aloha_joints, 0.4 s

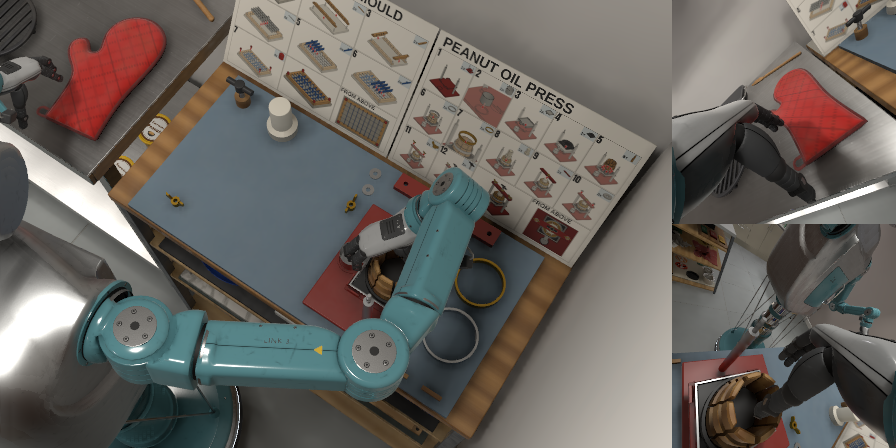R joints 87 75 -86 77 124 -105 -116, 359 -456 187, -3 3 -100, -52 85 4, 70, tips 17 -4 125, 21 81 128, 5 80 130. L joints 11 39 -7 134 28 -93 30, 415 281 122, 0 0 -100, -100 0 0, 96, tips 15 12 123, 21 -106 124, 4 -106 125. Torso joints 361. Base. Camera -57 -578 1387, 34 16 -92, 42 -91 -1
[0.195, 0.674, -0.130, 2.333, 0.484, -1.617, 0.529, 1.00, 0.015, 0.012, 0.123, 0.021, -0.106, 0.124, 0.004, -0.106, 0.125, 1.518, 1.316, -1.504, 1.352, 2.159, -1.835, -2.020, 0.73, 0.017, -0.004, 0.125, 0.021, 0.081, 0.128, 0.005, 0.080, 0.130, 0.361, 0.000, 0.000, 0.000]

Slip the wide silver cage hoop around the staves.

[0.194, 0.674, -0.129, 2.334, 0.484, -1.617, 0.529, 1.00, 0.015, 0.012, 0.123, 0.021, -0.106, 0.124, 0.004, -0.106, 0.125, 1.547, 1.330, -1.478, 1.356, 2.169, -1.870, -1.975, 1.00, 0.015, -0.014, 0.122, 0.022, 0.103, 0.124, 0.005, 0.102, 0.129, 0.361, 0.000, 0.000, 0.000]
